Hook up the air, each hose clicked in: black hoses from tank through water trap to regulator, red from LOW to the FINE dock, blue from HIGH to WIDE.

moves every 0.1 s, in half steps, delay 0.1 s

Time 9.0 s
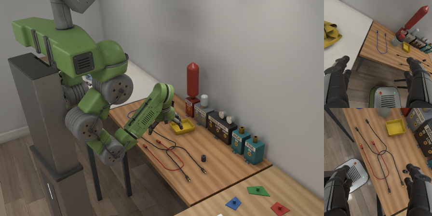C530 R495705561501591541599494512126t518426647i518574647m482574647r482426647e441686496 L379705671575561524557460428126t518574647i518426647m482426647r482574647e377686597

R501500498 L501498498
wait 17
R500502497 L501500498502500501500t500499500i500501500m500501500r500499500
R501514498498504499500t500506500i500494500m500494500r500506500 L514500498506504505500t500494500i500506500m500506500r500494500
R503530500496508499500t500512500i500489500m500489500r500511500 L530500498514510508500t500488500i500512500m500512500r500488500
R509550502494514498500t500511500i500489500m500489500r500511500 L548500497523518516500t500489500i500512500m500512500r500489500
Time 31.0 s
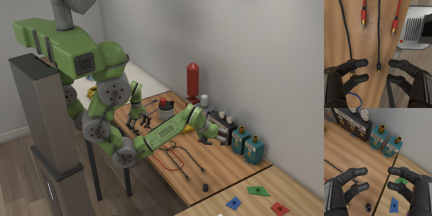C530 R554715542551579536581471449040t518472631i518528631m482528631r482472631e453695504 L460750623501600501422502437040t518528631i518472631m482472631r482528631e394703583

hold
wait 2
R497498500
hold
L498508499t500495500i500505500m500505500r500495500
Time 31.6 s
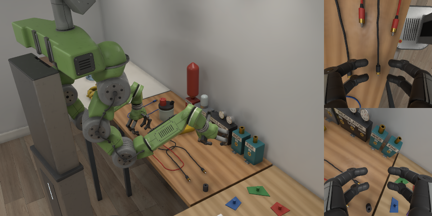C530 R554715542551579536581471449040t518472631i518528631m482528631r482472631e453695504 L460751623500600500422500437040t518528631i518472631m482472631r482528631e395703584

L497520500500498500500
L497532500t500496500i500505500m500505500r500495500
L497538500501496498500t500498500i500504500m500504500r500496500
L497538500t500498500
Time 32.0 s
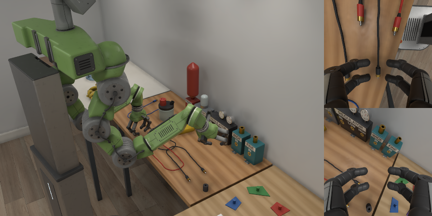C530 R554715542551579536581471449040t518472631i518528631m482528631r482472631e453695504 L460755623500600500423500436031t518523631i518477631m482477631r482523631e394703584

L496532502500498500500t500498500
L497522500500498500500t500498498i500507497m500507497r500493497
L498510499t500499500i500501500m500501500r500499500
Li500499500m500499500r500501500
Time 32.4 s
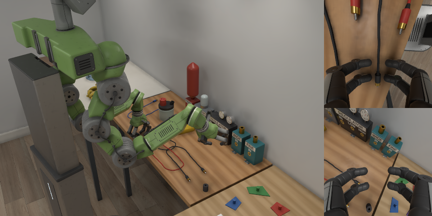C530 R554715542551579536581471449040t518472631i518528631m482528631r482472631e453695504 L459763623500600500424500435024t518521630i518481630m482481630r482519630e394704583

Li500497501m500497501r500503501
hold
L497502500
L497504500
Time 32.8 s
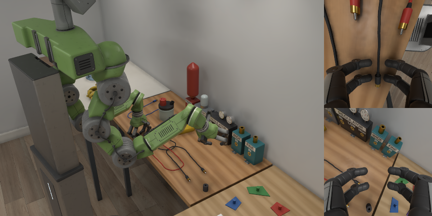C530 R554715542551579536581471449040t518472631i518528631m482528631r482472631e453695504 L459763623500600500424500435025t518521631i518480630m482480630r482520630e394704583

L498506499
L498508499
L498498499
hold
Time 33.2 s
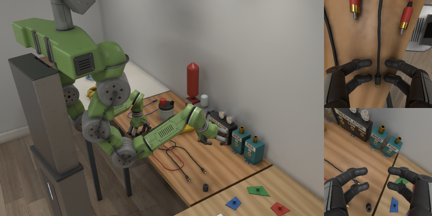C530 R554715542551579536581471449040t518472631i518528631m482528631r482472631e453695504 L459763623500600500424500435025t518521630i518480630m482480630r482520630e394704583

L500500500
hold
hold
hold
Lt500495500i500503500m500503500r500496500
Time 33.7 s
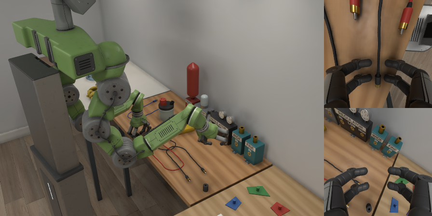C530 R554715542551579536581471449040t518472631i518528631m482528631r482472631e453695504 L459763623500600500424500435025t518520630i518480630m482480630r482520630e394704583

Lt500494500i500504500m500504500r500495500
Li500505500m500505500
Lt500497500i500505500m500505500r500495500
Li500504500m500504500r500495500
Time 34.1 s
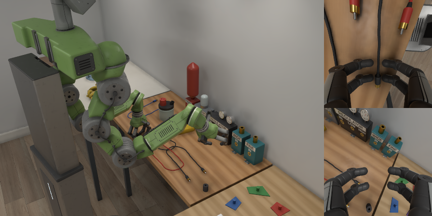C530 R554715542551579536581471449040t518472631i518528631m482528631r482472631e453695504 L459763623500600500424500435015t518515630i518484630m482484630r482516630e394704583

Lt500498500i500504500m500505500
Lt500497500i500504500m500500501r500501500
Lt500497500i500504500m500499500r500501500
Lt500496500i500505500m500499500
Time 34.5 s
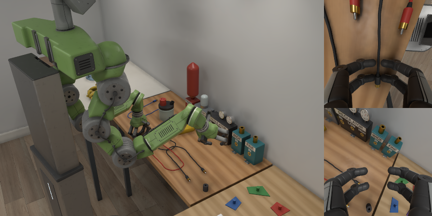C530 R554715542551579536581471449040t518472631i518528631m482528631r482472631e453695504 L459763623500600500424500435007t518512630i518489630m482486631r482514631e394704583

Lt500496500i500505500
Lt500496500i500505500
Lt500496500i500505500
Lt500496500i500505500
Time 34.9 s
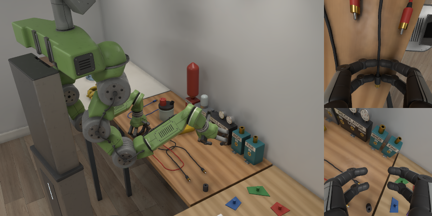C530 R554715542551579536581471449040t518472631i518528631m482528631r482472631e453695504 L459763623500600500424500435001t518509631i518492631m482485631r482514630e394704583

Lt500499499i500504498m500503499r500497499
Lt500489492i500517488m500517490r500483491
Lt500481484i500528475m500528479r500472479
L498498499t500478480i500532468m500531473r500469473
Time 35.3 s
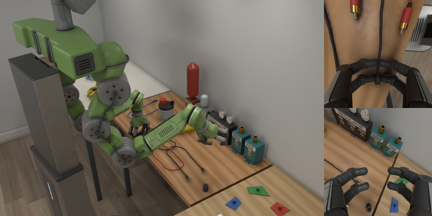C530 R554715542551579536581471449040t518472631i518528631m482528631r482472631e453695504 L459763623500600500424500435000t518508631i518493631m482488629r482512629e394704583

L498488499t500478481i500532469m500531474r500470475
L497476500i500532470m500531476
L497468500t500479482r500470476
L498466499
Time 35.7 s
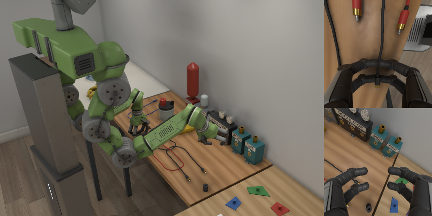C530 R554715542551579536581471449040t518472631i518528631m482528631r482472631e453695504 L459760623500600500424500435000t519507630i518494630m482488628r482511628e394704583

L498470499
L498480499
L500490500
hold
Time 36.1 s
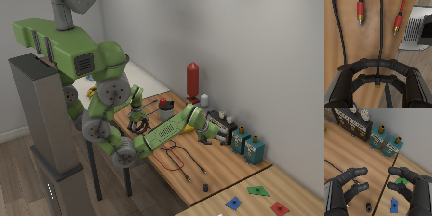C530 R554715542551579536581471449040t518472631i518528631m482528631r482472631e453695504 L459755623500600500424500435000t519507630i518494630m482489629r482511629e394703583

hold
hold
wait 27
L505484494502502491500
L516466487506504482500
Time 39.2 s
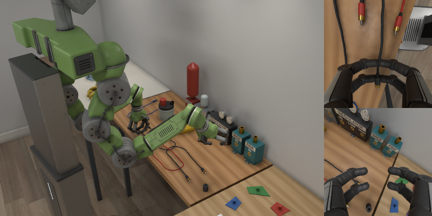C530 R554715542551579536581471449040t518472631i518528631m482528631r482472631e453695504 L459754623500600500424500435000t519507630i518494630m482489629r482511628e394703583

L526446480511508473500
L535430475516512464500
L544414466519518456500
L549402464522522453500
